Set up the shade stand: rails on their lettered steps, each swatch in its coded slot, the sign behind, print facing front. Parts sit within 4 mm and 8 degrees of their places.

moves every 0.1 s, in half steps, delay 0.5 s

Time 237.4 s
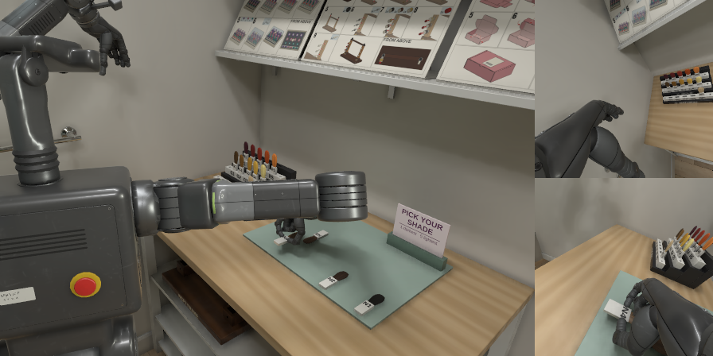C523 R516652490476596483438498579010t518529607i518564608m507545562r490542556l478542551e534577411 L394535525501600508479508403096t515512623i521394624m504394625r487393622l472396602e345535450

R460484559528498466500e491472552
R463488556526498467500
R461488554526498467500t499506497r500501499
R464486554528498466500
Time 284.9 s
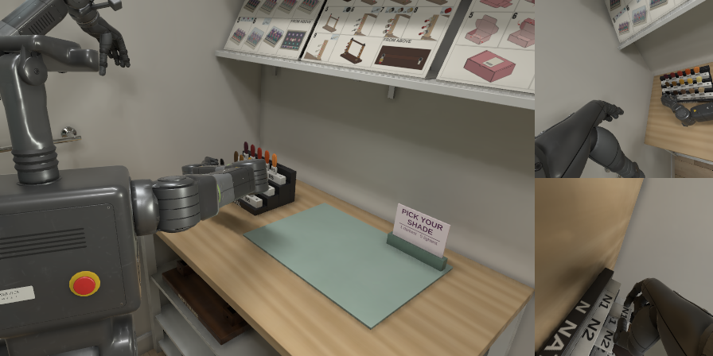C523 R461643594578529555442501581010t517530606i517564608m506545563r490543556l478542551e489603493 L393535525501600508479508403096t515512623i521394624m504394625r487393622l472396602e345535450

R497500497t500499500i500501500
R496498496t500498500i500502500
Rt500497500i500502500
Rt499497500i499503500m500500501
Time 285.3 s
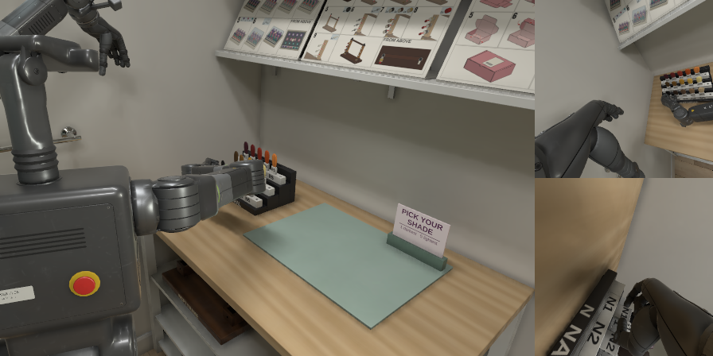C523 R462645594579533552445501583010t517530606i517564608m506545563r490543556l478542551e487603494 L393535525501600508479508403096t515512623i521394624m504394625r487393622l472396602e345535450

R496496496t499497500i499504500m500499505r500500503l500499501
R494496494t500498500m500499506r500498506l500498503
R493494493i500501499m500500506r500499504l500498505
R496494493m500500506r500498505l501499503
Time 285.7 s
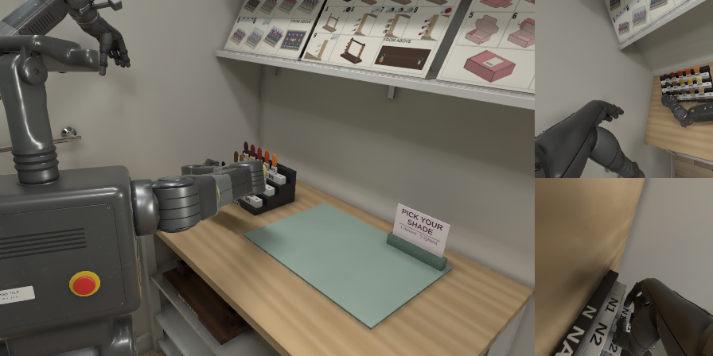C523 R462646594579533552445501583012t517528606i517566608m506545563r490543556l478542551e487604494 L393535525501600508479508403096t515512623i521394624m504394625r487393622l472396602e345535450

Rm500499505r500499504l502498503
Rm500499504r500498503l501498503
Rr500500502
Rr500500502l500500502
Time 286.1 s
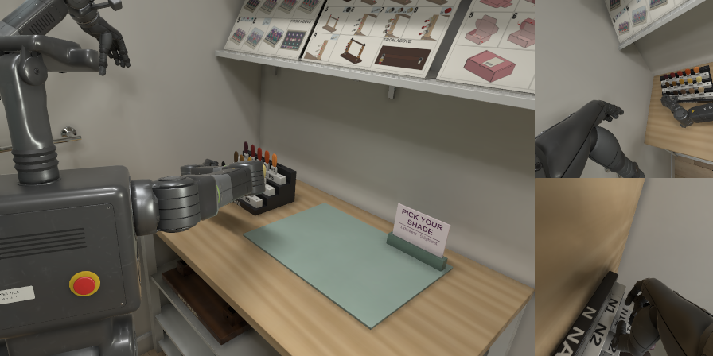C523 R461646594579533552445501583017t517525606i517570608m506544568r490542560l478541553e487604494 L393535525501600508479508403096t515512623i521394624m504394625r487393622l472396602e345535450

R490494490 L501498487
R478490479 L505498474e487490490
R481484456l500501501 L511498457e477480481
R500480431e541486481 L516496443e471472472
